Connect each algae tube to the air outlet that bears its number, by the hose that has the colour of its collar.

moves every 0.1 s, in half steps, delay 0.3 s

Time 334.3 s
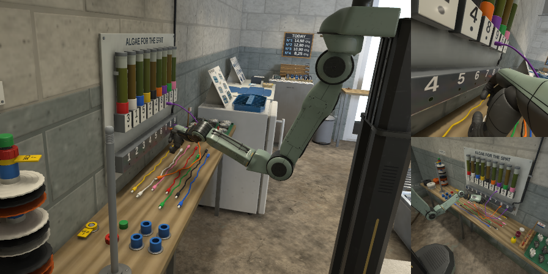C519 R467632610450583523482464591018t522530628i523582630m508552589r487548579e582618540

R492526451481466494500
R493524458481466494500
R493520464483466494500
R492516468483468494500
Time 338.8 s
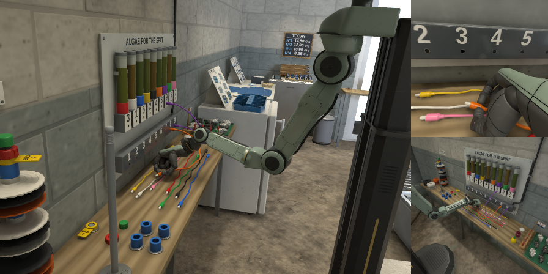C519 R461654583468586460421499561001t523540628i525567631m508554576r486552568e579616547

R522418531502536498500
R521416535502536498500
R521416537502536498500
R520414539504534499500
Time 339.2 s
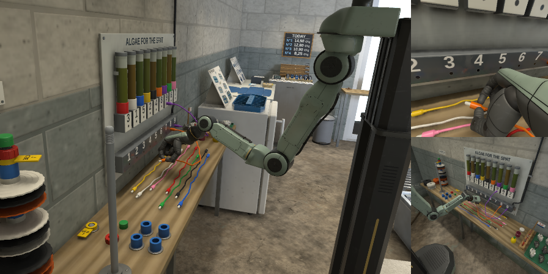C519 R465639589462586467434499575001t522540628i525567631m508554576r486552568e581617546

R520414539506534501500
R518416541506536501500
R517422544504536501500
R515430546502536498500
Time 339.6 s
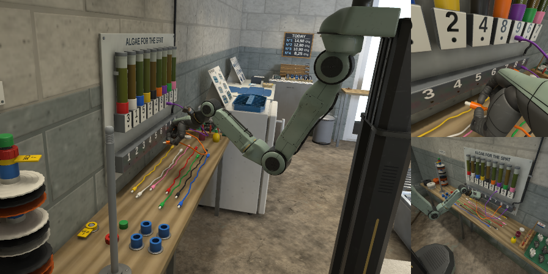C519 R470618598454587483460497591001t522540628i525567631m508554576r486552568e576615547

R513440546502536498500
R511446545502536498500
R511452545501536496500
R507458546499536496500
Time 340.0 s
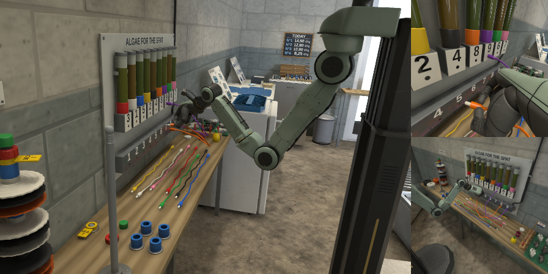C519 R473603607451587496483494598001t522540628i525567631m508554576r486552568e570612550

R500466549499534496500
R491476545499530496500
R480486539498526498500
R470500528500516498500
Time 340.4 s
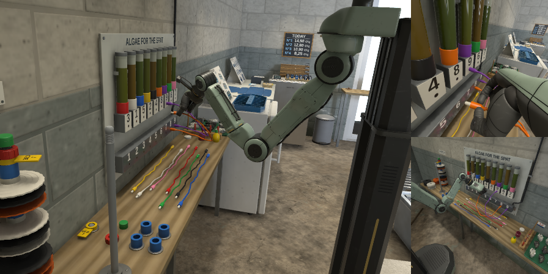C519 R476592618453587510510494599001t522540628i525567631m508554576r486552568e560605554

R466510517500508498500
R476510509
R485504505
hold
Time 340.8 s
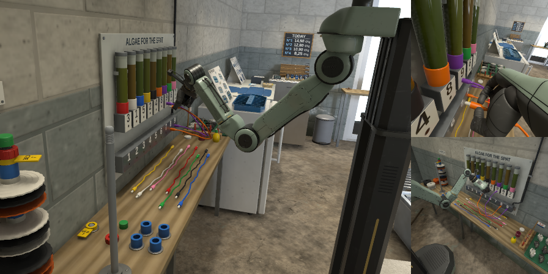C519 R472590627457589517528495596001t522540628i525567631m508554576r486552568e551597558

hold
hold
hold
R498500502
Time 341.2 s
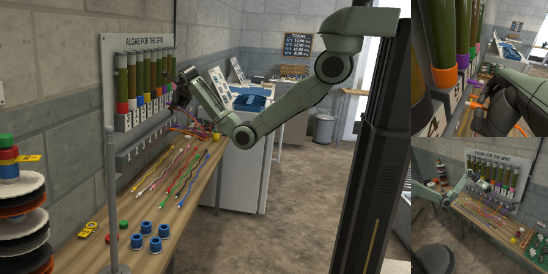C519 R468591629457589518529495595001t522540628i525567631m508554576r486552568e549595558

R491498504502498502500
R484496507
R480498506500498502500
R481498504500498502500
R483498505
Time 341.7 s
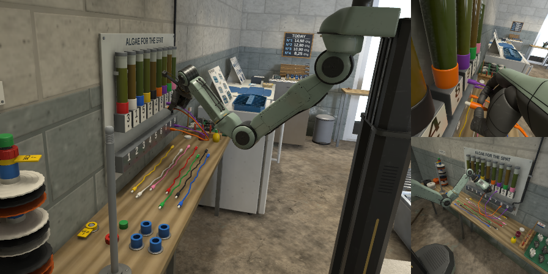C519 R466591629456588518529494596001t522540628i525567631m508554576r486552568e548595559

R485498503
hold
R496500501
hold
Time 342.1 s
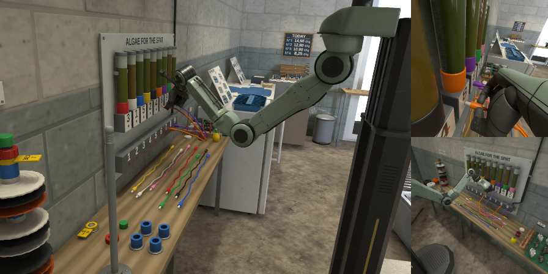C519 R462590630456588517528495596001t522540629i525567631m508554576r486552568e546593559

hold
hold
hold
hold
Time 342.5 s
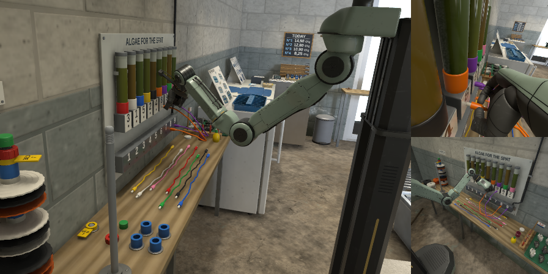C519 R462590630455588518528495596001t521540628i525567631m508554576r486552568e546593559

R494496499
R488494500t503517492i503483490m500500501
R485496501500502500500t505525486i505476483
R484498501500506500500i505476482
R484500501500508500500t506526485i506475481
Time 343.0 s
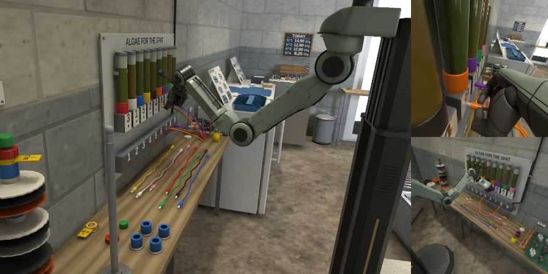C519 R462590630455588518528495596001t521540628i525567631m508554576r486552568e546593559

R483500503500508500500m500500499
R481498504502506500500
R477500503502506500500
R479500504
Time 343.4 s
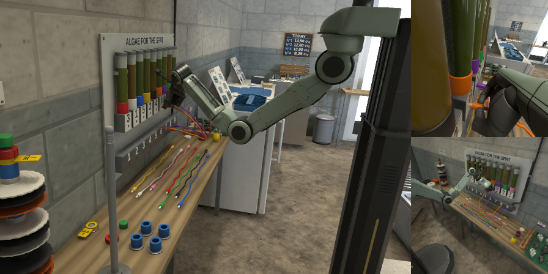C519 R460590630456588519532495595001t520541628i524567632m508554577r486552568e543590559

hold
hold
hold
hold
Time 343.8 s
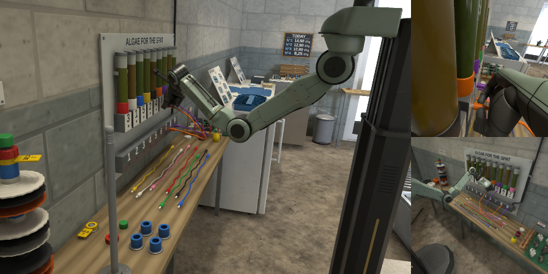C519 R459589631457588522535494593000t518541628i524568632m508554576r486552568e542589559

hold
hold
R481502504
R476504505
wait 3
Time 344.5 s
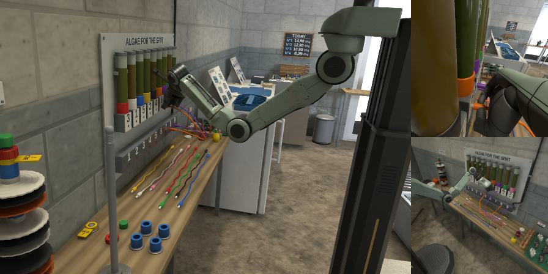C519 R459590631457588522535494593000t518541628i524568632m508554576r486552568e542589559

hold
R485502503
R483502505
R481502504
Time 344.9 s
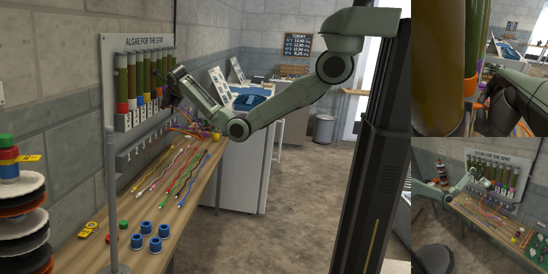C519 R457590631457587522535494593000t518541628i524567632m508554576r486552568e542589559

R480502506
R483502505
R491502502
R498500500
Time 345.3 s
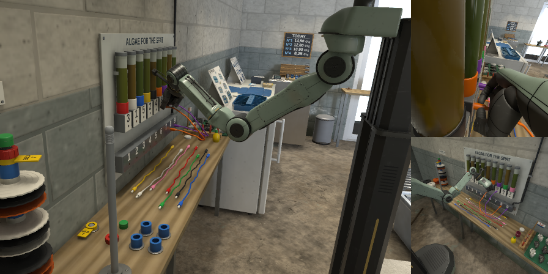C519 R457590631457587522535494593000t518541628i524568632m508554576r486552568e542588559

R502500500
R504500499
hold
hold
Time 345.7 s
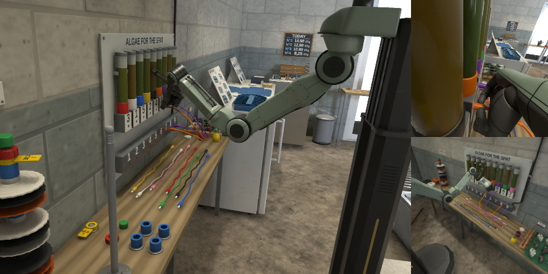C519 R458590631456587522535494594000t518541628i524567632m508554576r486552568e542589559

hold
hold
Rt506526485
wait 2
Rt503514494i503486492
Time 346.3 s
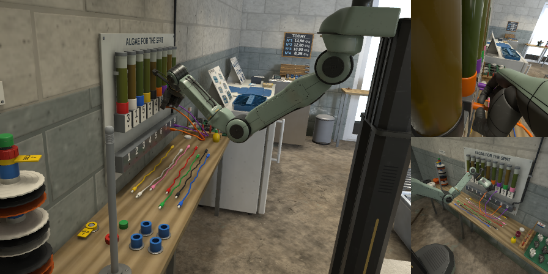C519 R458590631457588521535494594000t519541628i524567632m508554576r486552568e542589559

Rt500499500i500499500
Ri499500500
R502496498i498501500
R518484493500492500500t500499499i499501499
R535468491502482500500i499501499
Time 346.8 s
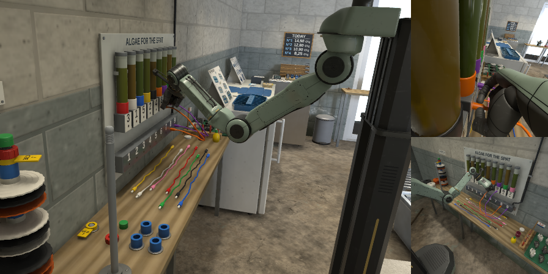C519 R458590631457588522535494593001t520540629i526568632m508554576r486552568e542589559

R539454490502478502500t500495500i499505499m500500501r500500501
R535452489500476500500t501493501i499510499m500499506r500498505
R524458481498470498500t502490502i499511499m500498509r500497508
R519468469498466498500t502493501i499508499m500499509r500498508
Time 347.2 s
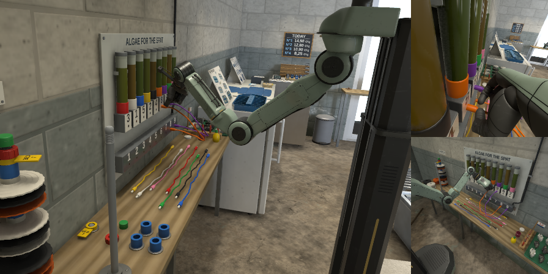C519 R463585629455587518527494596003t519539628i524569632m508554576r486552568e545591559

R515486456498464500500t502497500m500500507r500499506
R513504446498462500500t501501499
R510518441498462498500m500500502r500500502
R506532440496462497500m500500501
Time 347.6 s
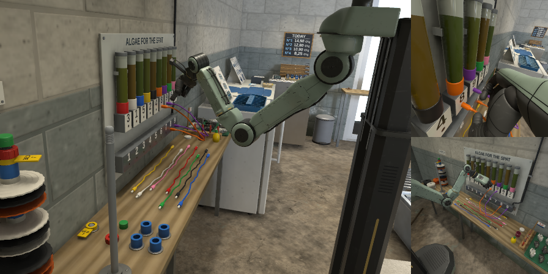C519 R468577623452588507504494600019t521529629i523581630m508552586r486549577e548594562

R502546439496462499500
R501556437498462502500
R497564434498462502500
R495570434498462502500
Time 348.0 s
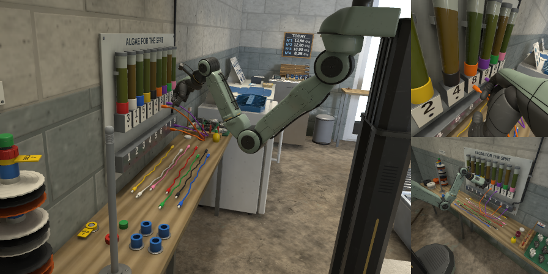C519 R470583608454588490472496596018t522530628i523582630m508552589r486549579e557602558

R493578435498462502500
R491582437498462502500
R491584437498462502500
R491582437498462502500
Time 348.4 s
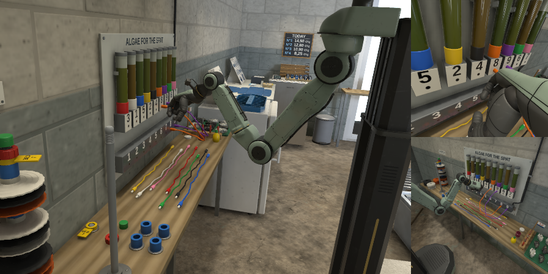C519 R470596594457588479448496586018t522530628i523582630m508552589r486549579e566608554

R488582438498462502500
R486580442498464502500
R485578446498464500500
R484574450498462500500
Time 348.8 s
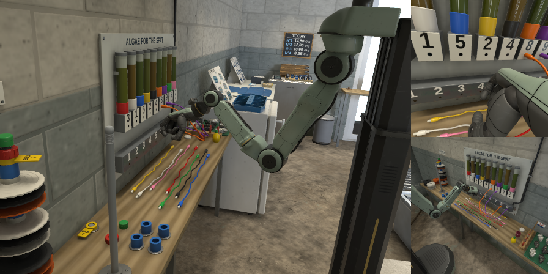C519 R468614580465587466426496567018t522530628i523582630m508552589r486549579e575614548

R481570453496462499500
R478568459494464499500
R473572462496464497500
R469576465496466497500
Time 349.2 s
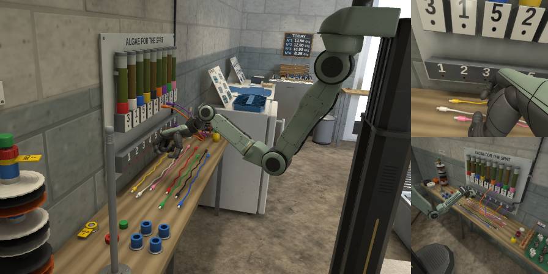C519 R465633566478587455408497540018t522530628i523582630m508552589r486549579e578616546

R468568479498478500500
R473552492500490500500
R484528499
R494510501500500500500
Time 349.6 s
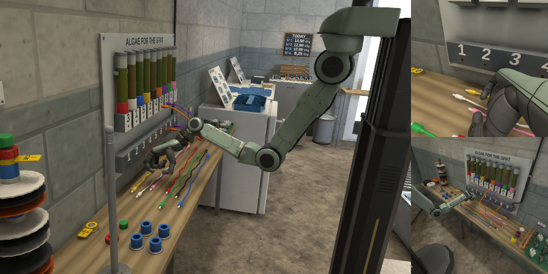C519 R459648559491586450401500517018t522530628i523582630m508552589r486549579e571612548

hold
hold
hold
hold
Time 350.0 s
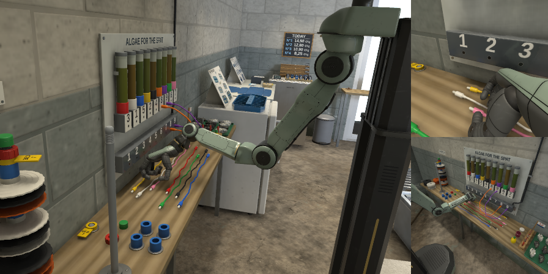C519 R457652559492586449401500515018t522530628i523582630m508552589r486549579e569611549

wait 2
R498500502
hold
R500500500
hold
R504498503500504500500
R506496509502512500500
R511494517502522502500
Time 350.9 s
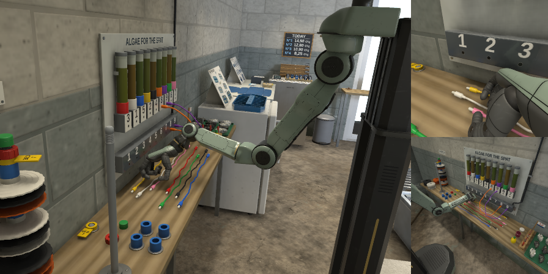C519 R457652559492586449401500515018t522530628i523582630m508552589r486549579e569611549

R514492521502528502500
R517490524504532503500
R517490524504534503500
R518492522504532501500
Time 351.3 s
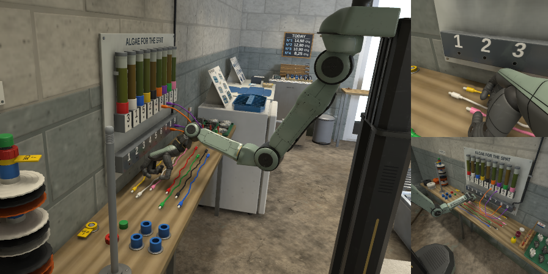C519 R458651561487586451403499524018t522530628i523582630m508552589r486549579e572613548

R516492522506532501500
R514490521505532503500
R514490519504534503500
R514490519504532501500
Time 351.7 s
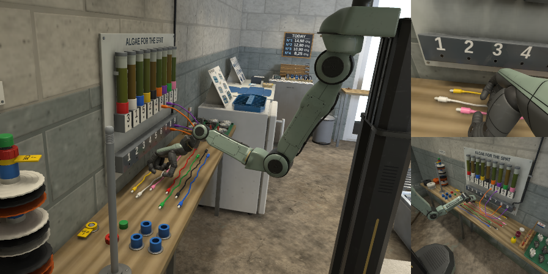C519 R462648567472587459414496550018t522530628i523582630m508552589r486549579e583618542

R510488520504530501500
R507488518504528501500
R505492513504522501500
R505496507502514500500
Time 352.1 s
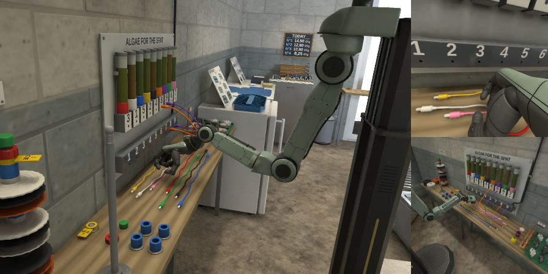C519 R464646572462588470429493570018t522530628i523582630m508552589r486549579e588620538

R502498502
hold
hold
hold
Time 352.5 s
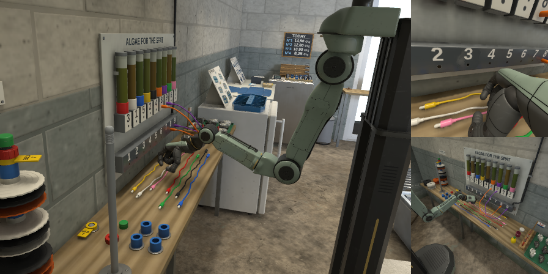C519 R465644575458588477439491579018t522530628i523582630m508552589r486549579e589620537

R495504493500490500500
R491508486498480500500
R485510483496474497500
R482512478496470497500
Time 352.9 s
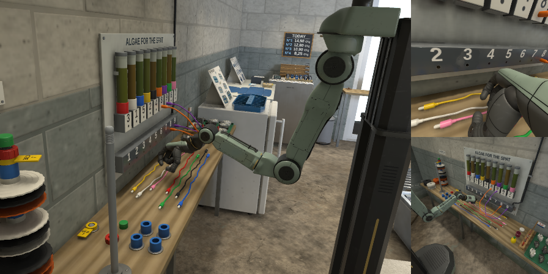C519 R465645574458588476437491577018t522530628i523582630m508552589r486549579e588620537

R481512476494468499500
R481512476494466499500
R481510476495466497500
R481512474495466497500
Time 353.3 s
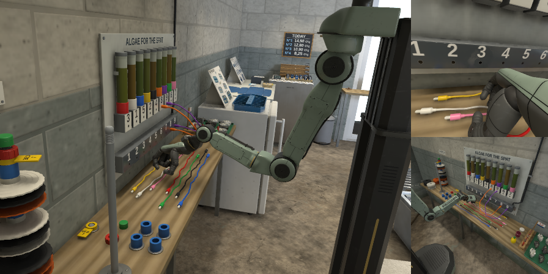C519 R462647570465588467424494564018t522530628i523582630m508552589r486549579e585619539

R481512476496468499500
R483512476496470499500
R486510481496474499500
R489506485496480499500
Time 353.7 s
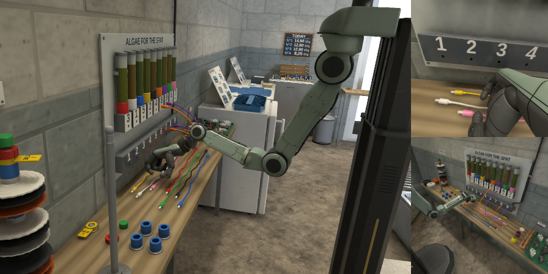C519 R457650563478587455408498540018t522530628i523582630m508552589r486549579e576615545

R493502492
hold
hold
hold
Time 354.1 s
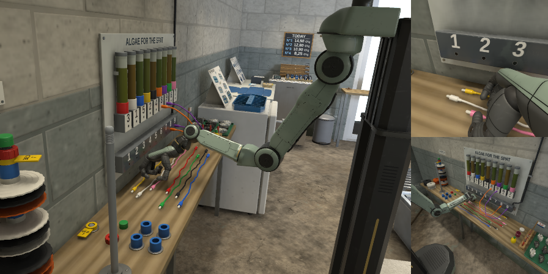C519 R455652560486586451403499526018t522530628i523582630m508552589r486549579e571613547

R502516500500500498500t500501500i500498500
R502532500t500505500i500495500
R502538498
R502536498500502500500i500495500
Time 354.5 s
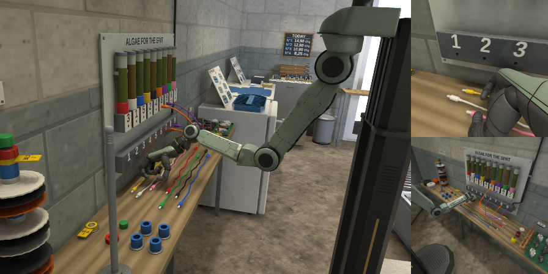C519 R455652560486586451404499526018t522530628i523582630m508552589r486549579e571613547

R502528498i501495500
R502520500t500501500i501495500
R502514500t500502500i500501500
Rt500503500
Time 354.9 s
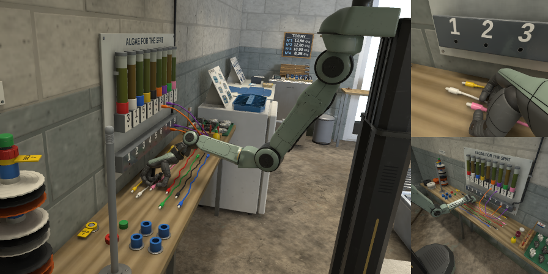C519 R456660559486586451404500527010t522535628i523576630m508552589r486549579e572613547

Rt500504500
R502512498
Rt500503500
Rt500503500
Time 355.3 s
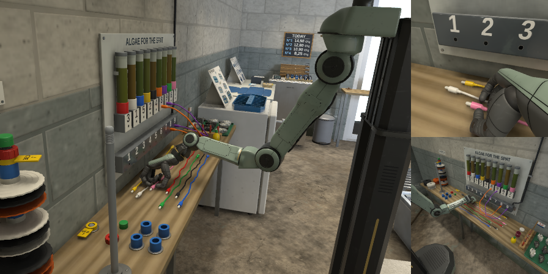C519 R456661560485586451404499527007t522538629i524575629m508552589r486549579e572613547

hold
Rt500503500
hold
Rt500503500
